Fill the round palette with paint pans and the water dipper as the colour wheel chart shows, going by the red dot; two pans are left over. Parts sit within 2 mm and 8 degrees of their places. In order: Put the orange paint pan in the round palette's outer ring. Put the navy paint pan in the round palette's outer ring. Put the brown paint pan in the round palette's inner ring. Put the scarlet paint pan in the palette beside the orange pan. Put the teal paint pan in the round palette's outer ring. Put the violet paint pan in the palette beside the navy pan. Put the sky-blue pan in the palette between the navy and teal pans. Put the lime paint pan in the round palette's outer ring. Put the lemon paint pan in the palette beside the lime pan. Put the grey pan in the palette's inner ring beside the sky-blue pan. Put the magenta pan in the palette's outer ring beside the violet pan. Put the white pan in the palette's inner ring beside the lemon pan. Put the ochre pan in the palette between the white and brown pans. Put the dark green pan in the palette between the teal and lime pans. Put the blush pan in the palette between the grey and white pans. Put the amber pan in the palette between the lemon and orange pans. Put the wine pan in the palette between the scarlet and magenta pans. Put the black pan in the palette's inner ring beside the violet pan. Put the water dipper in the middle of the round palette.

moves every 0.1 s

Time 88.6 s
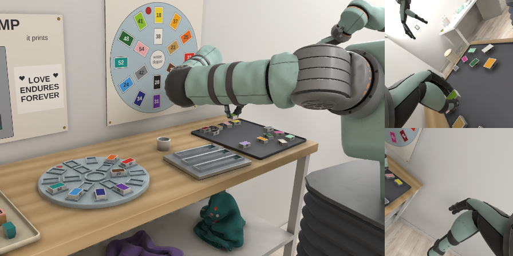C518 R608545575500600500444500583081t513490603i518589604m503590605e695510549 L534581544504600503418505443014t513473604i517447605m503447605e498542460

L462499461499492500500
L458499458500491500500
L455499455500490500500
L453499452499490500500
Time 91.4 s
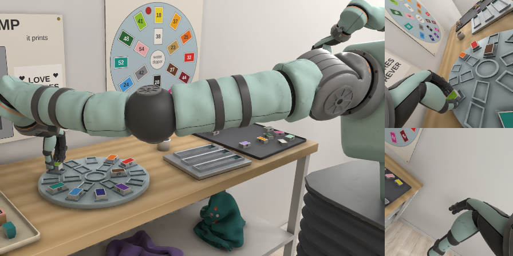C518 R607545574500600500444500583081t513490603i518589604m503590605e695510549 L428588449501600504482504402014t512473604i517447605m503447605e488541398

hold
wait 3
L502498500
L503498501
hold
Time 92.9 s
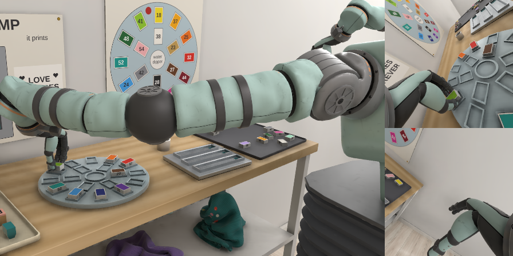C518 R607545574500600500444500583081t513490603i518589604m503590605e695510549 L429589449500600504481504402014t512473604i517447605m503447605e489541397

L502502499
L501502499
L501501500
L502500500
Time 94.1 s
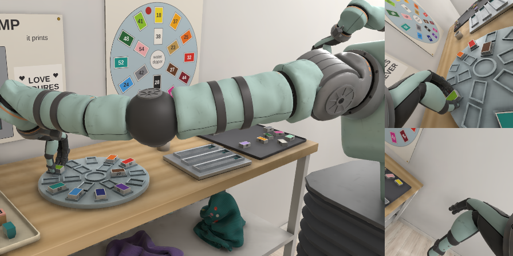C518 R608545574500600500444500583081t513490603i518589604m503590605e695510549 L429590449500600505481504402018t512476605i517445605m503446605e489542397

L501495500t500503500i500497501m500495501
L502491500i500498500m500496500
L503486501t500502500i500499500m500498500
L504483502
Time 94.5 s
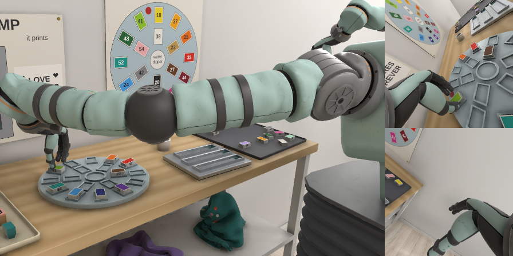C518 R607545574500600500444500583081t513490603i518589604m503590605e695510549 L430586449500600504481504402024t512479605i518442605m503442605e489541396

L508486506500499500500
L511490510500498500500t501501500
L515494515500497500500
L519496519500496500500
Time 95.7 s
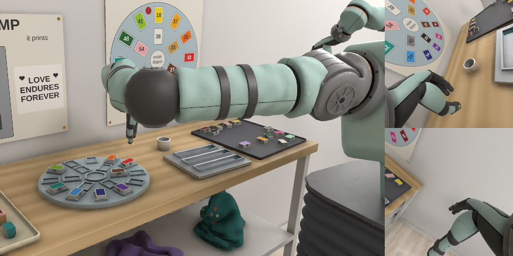C518 R608545574500600500444500583081t513490603i518589604m503590605e695510549 L468583489499600503508503400025t513480604i518442605m503442605e489533392

L547497552501490500500
L547498552501490500500
L547497553501490500500
L548497553501490500500
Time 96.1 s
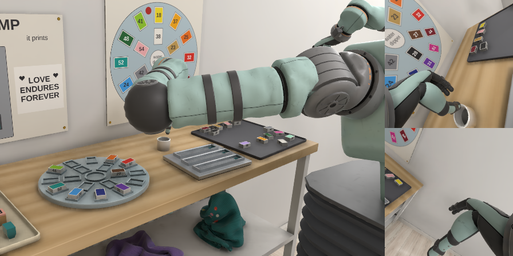C518 R608545574500600500444500583081t513490603i518589604m503590605e695510549 L489583511499600503523503403025t513480604i518442605m503442605e486541410

L548497552501490500500
L547498551501490500500
L547498551501490500500
L546498550501490500500
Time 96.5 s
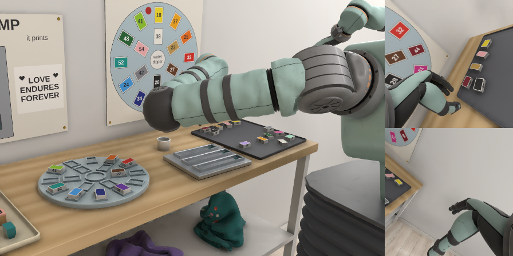C518 R608545574500600500444500583081t513490603i518589604m503590605e695510549 L511583534499600504538504408025t513480604i518442605m503442605e490550438

L544498547500491500500
L541498544500492501500
L536498539501492501500
L532498534501493500500
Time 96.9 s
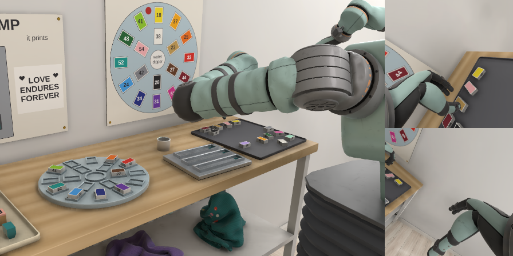C518 R608545575500600500444500583081t513490603i518589604m503590605e695510549 L529583552497600503550504413025t513480604i518442605m503442605e504552463

L527499529501494500500
L522499525501495500500
L518500520500496499500
L515501515500497500500
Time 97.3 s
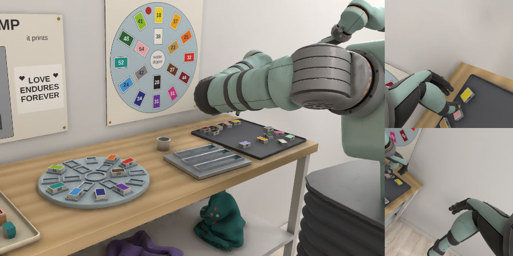C518 R608545575500600500444500583081t513490603i518589604m503590605e695510549 L539583563498600503556504417025t513480604i518442605m503442605e516550476

L510505510501498500500
L506507506
L502507502501499500500
L501505499
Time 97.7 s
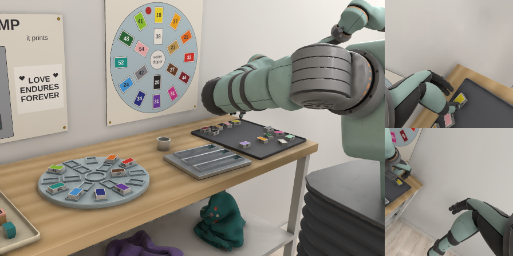C518 R608545575500600500444500583081t513490603i518589604m503590605e695510549 L542586566497600504557504418025t513480604i518442605m503442605e520551479

L500502498500500500500
hold
hold
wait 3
L499499497
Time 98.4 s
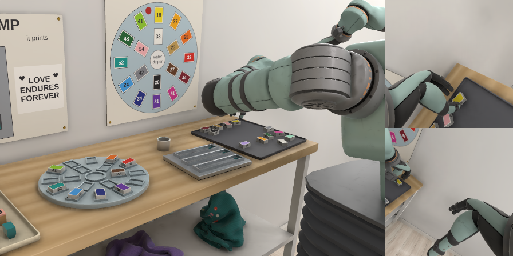C518 R608545575500600500444500583081t513490603i518589604m503590605e695510549 L542587566497600503557504418025t513480604i518442605m503442605e520552479

hold
hold
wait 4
L499504500
L499509501
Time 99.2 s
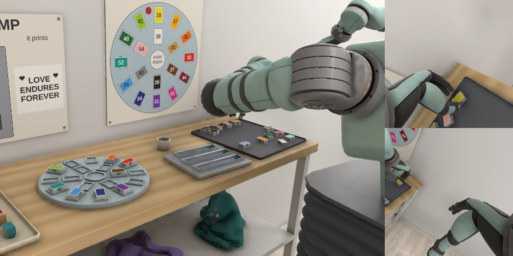C518 R608545575500600500444500583081t513490603i518589604m503590605e695510549 L541588566497600503557504418025t513480604i518442605m503442605e520552479

L500509500
L499508499t500497500i500502500m500503500
L499505498t500495500i500504500m500505500
L500501498t500495500
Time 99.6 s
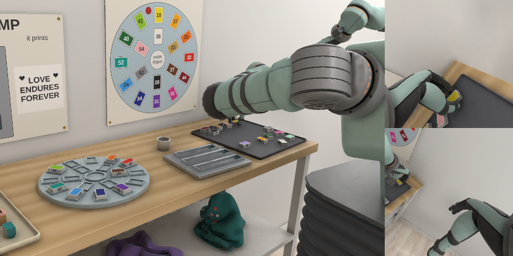C518 R608545575500600500444500583081t513490603i518589604m503590605e695510549 L541592566497600503557504418021t513477605i517444605m503444605e521554478

Lt500496500i500504500m500505500
Lt499500500i500504500m500505500
Lt500498500i500501500m501501500
Lt501490498i500504499m501501499
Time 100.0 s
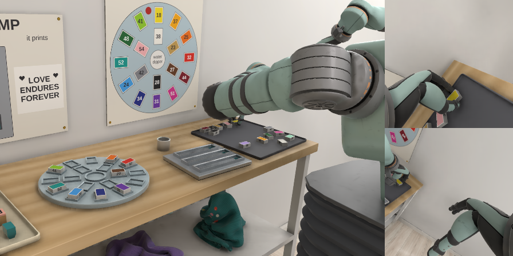C518 R608545575500600500444500583081t513490603i518589604m503590605e695510549 L541592566497600503557504418017t513477605i518447605m503448606e521554478

Lt501483495i500507498m501503498
L500496499t501483494i500509497m500505498
L500491498t501483494i499511496m500507497
L499485498i499511496
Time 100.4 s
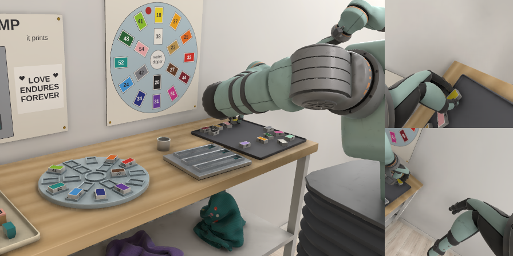C518 R608545575500600500444500583081t513490603i518589604m503590605e695510549 L541591566497600503557504418014t513473604i518447605m504447605e521554479

L498480497500499500500
L496479494500497500500
L493481490500496500500
L488486485500494500500
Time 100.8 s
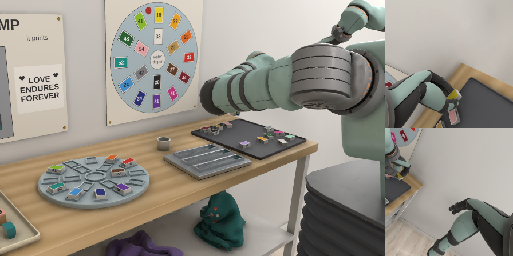C518 R608545575500600500444500583081t513490603i518589604m503590605e695510549 L539583564497600503560504420014t513474604i517447605m504447605e519551478

L483491481500491500500e488498491
L479495476500489500500
L474498472500487500500
L470499467499485500500
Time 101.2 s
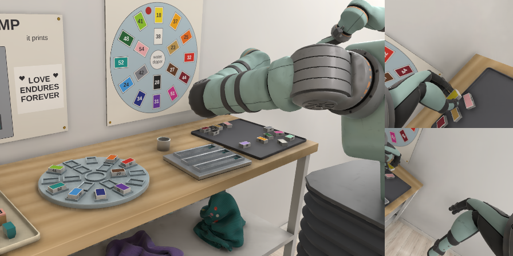C518 R608545575500600500444500583081t513490603i518589604m503590605e695510549 L530581555497600504572505431014t513474604i517447605m504447605e512552472

L466500462499483500500
L462499458500480500500
L458499454499478500500e479500470
L455499451499477500500
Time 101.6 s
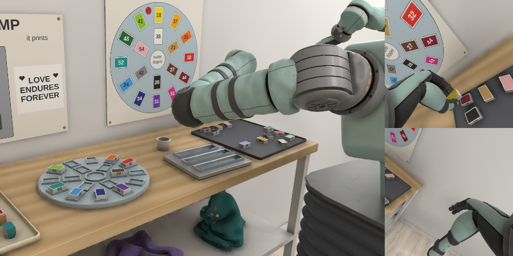C518 R608545575500600500444500583081t513490603i518589604m503590605e695510549 L512581537496600503589504455014t513474604i517447605m504447605e502554460

L453499449499476500500
L453499449499476500500
L453499449499476500500e478477463
L453499449499476500500e479468462
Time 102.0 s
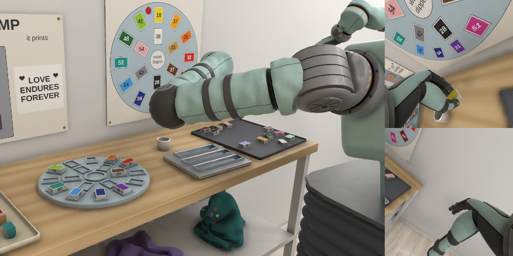C518 R608545574500600500444500583081t513490603i518589604m503590605e695510549 L490581516496600501599504490014t513474604i517447605m504447605e491548443

L453498449499476500500e485469465
L453498449499475500500
L453498449499475500500
L455499450499476500500
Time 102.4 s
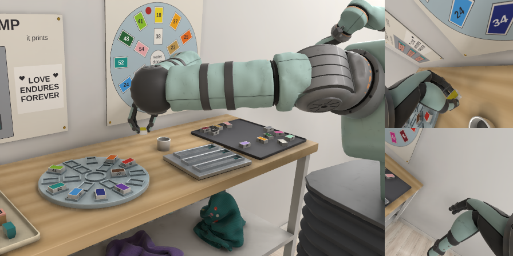C518 R608545574500600500444500583081t513490603i518589604m503590605e695510549 L468581495496600499596504527014t513474604i517447605m504447605e485537426

L456499451500477500500
L458498455500479500500
L463498459499481500500e501498484
L468498464499483501500
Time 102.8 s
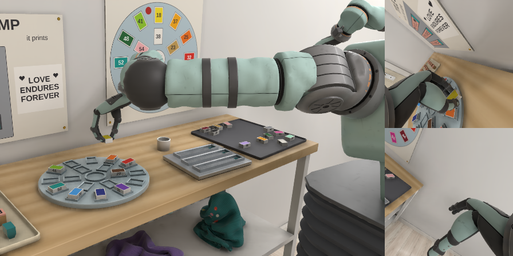C518 R608545574500600500444500583081t513490603i518589604m503590605e695510549 L449581475497600498582503556014t513474604i517447605m504447605e485533416

L472499468500485501500
L476499473500488501500
L480499478500490501500
L485501483500492500500
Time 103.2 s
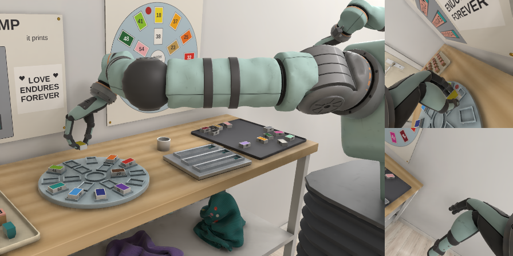C518 R608545574500600500444500583081t513490603i518589604m503590605e695510549 L437581464497600498569504572014t513474604i517447605m504447605e485532413

L490504487500494500500
L494509492500496501500
L498513496
L500511498
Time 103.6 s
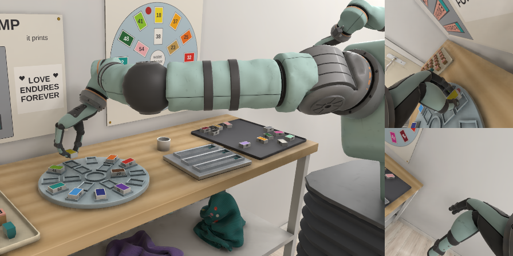C518 R608545574500600500444500583081t513490603i518589604m503590605e695510549 L433586460497600497565504576014t513474604i517447605m504447605e485534413

L501506499
hold
L501499499
hold
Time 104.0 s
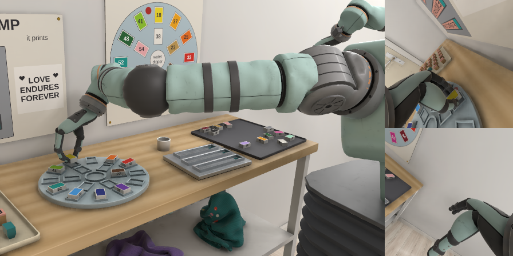C518 R608545574500600500444500583081t513490603i518589604m503590605e695510549 L433588460497600497565504576014t513474604i517447605m504447605e485535413

hold
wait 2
L502498500
L502498501
hold
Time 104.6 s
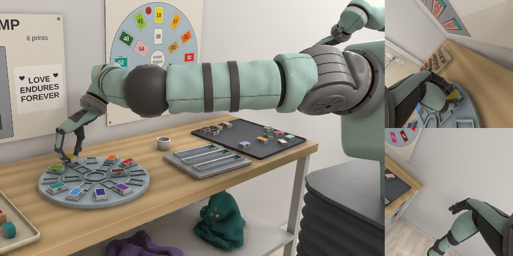C518 R608545574500600500444500583081t513490603i518589604m503590605e695510549 L433588460497600497565504576014t513474604i517447605m504447605e485535413

hold
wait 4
L502500499
L503501499500501500500
L503502500
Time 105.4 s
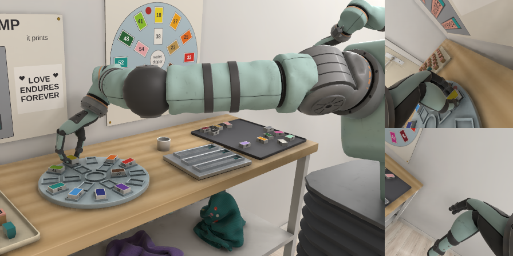C518 R608545574500600500444500583081t513490603i518589604m503590605e695510549 L434589460497600497565504576014t513474604i517447605m504447605e485535413

L502502500
L501503500
L501502499
L501501499
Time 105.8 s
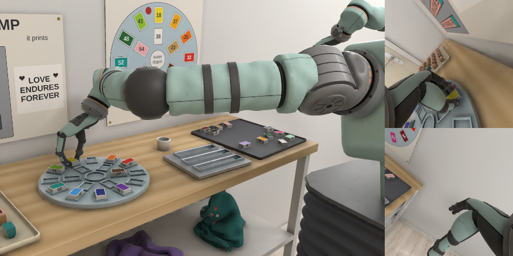C518 R608545574500600500444500583081t513490603i518589604m503590605e695510549 L434590460497600497566504575014t513474604i517447605m504447605e485536413

hold
hold
L501500500t501492498i500505499m500503500
L501499500t500501500i500501500m500501500
Li500499500m500499500
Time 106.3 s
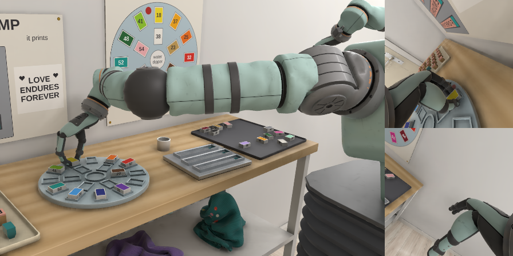C518 R608545574500600500444500583081t513490603i518589604m503590605e695510549 L434590460497600497566504575015t513475605i517447605m504447605e485536413

Lt500501500i500498500m500498500
Lt500501500i500498500m500497500
Lt500502500i500497500m500496500
L501496499t500503500m500496501
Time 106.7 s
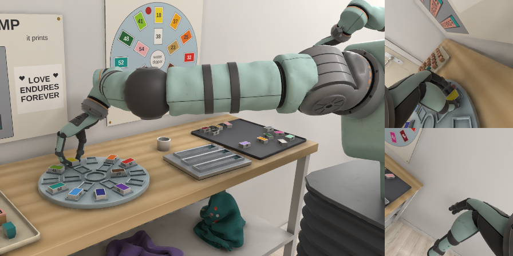C518 R608545574500600500444500583081t513490603i518589604m503590605e695510549 L434590460497600497566504575019t513476605i517444605m504445604e485536413

L501492499m500496501
L502486500500501500500t500502500m500499500
L504483502
L508485505500503500500i500499500
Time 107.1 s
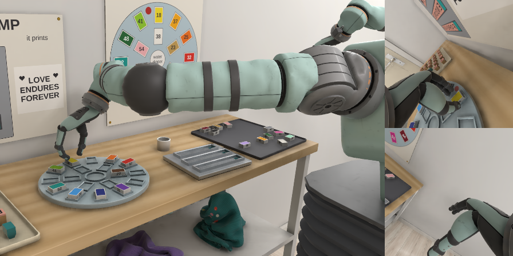C518 R608545574500600500444500583081t513490603i518589604m503590605e695510549 L435586461497600497566504575024t513479605i517443605m504442605e485534413

L512489508500505500500
L518494512500506499500
L522497515500508500500
L527498519500510500500
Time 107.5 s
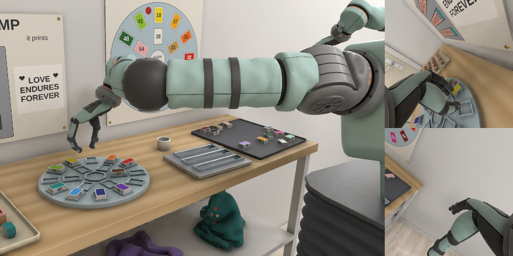C518 R608545574500600500444500583081t513490603i518589604m503590605e695510549 L442583466497600497573504568025t513479605i517442605m504442605e485532412

L532498523500512499500
L538499527500514499500
L542499531501516500500
L547498535501518500500e498489521
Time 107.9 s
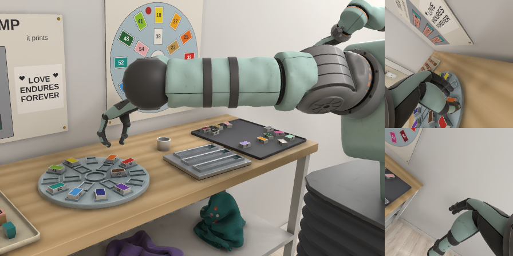C518 R608545574500600500444500583081t513490603i518589604m503590605e695510549 L459583477496600498586504550025t513479605i517442605m504442605e485532415

L552498538500520499500e498472532
L555498540500521499500e500467539
L556498541500521499500e503472543
L556498541500522499500e507482547
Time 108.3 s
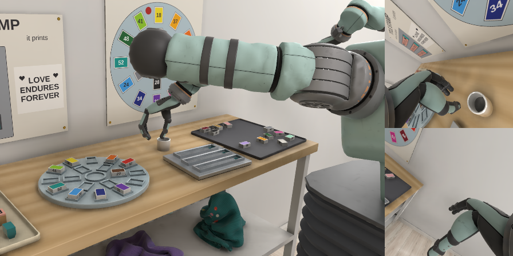C518 R608545574500600500444500583081t513490603i518589604m503590605e695510549 L483583494496600499598504521025t513479605i517442605m504442605e485520431

L556498541500522499500e509494546
L556498541500522499500
L556498541500522499500
L556498541501522500500
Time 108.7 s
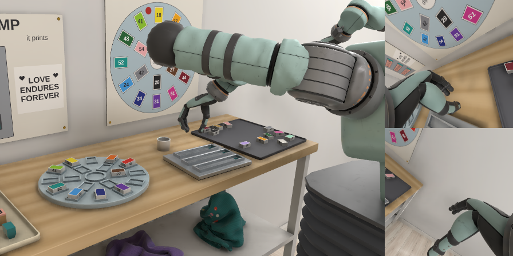C518 R608545574500600500444500583081t513490603i518589604m503590605e695510549 L509583512496600500599504487025t513479605i517442605m504442605e491519452

L556498541501522500500
L556498541501521499500e523515540
L555498541501521499500
L551499538501521499500
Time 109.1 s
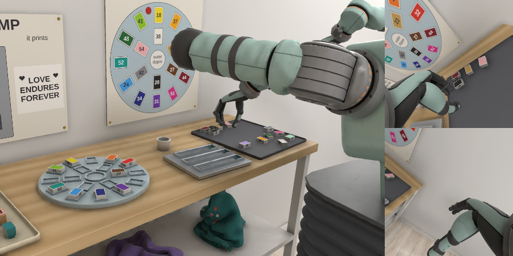C518 R608545575500600500444500583081t513490603i518589604m503590605e695510549 L534583530496600501589504455025t513479605i517442605m504442605e503523470

L547498535501519499500
L543498531501517500500
L538498528501515500500
L532498524501513499500
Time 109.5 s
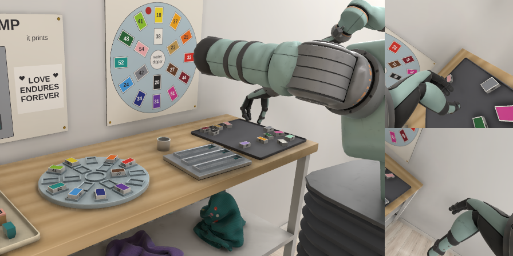C518 R608545575500600500444500583081t513490603i518589604m503590605e695510549 L555583544496600502574504433025t513479605i517442605m504442605e515528481

L528499520501512499500
L522499517501510499500
L517500513502507499500
L512504509502505500500
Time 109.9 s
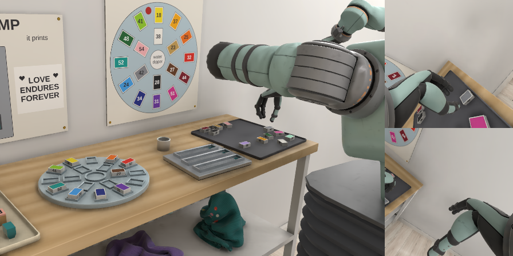C518 R608545575500600500444500583081t513490603i518589604m503590605e695510549 L566583551497600503563504423025t513479605i517442605m504442605e523531486

L508507506501503500500
L504507502
L501505499
hold
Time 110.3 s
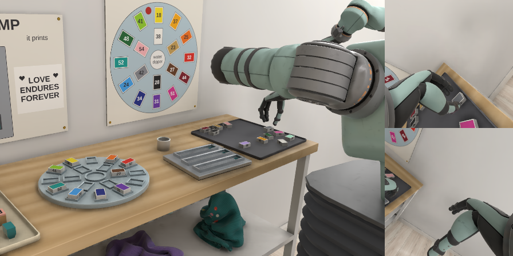C518 R608545575500600500444500583081t513490603i518589604m503590605e695510549 L568587553497600503561504421025t513479605i517442605m504442605e525534487

hold
L499498499500501500500
hold
hold
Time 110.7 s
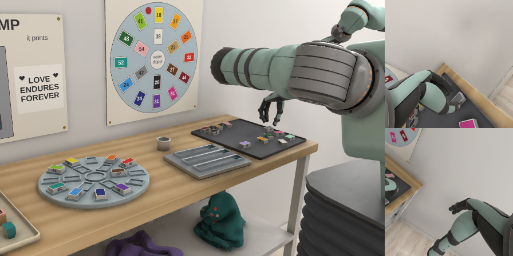C518 R608545575500600500444500583081t513490603i518589604m503590605e695510549 L568587553497600503561504421025t513479605i517442605m504442605e525534487

hold
hold
hold
L499498498
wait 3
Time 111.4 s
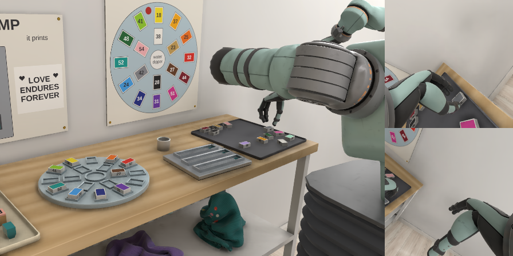C518 R608545575500600500444500583081t513490603i518589604m503590605e695510549 L568587553497600503561504421025t513479605i517442605m504442605e525534487

L499504498
L499509499501499500500
L499510499
L500508499t500497500i500503500m500502501
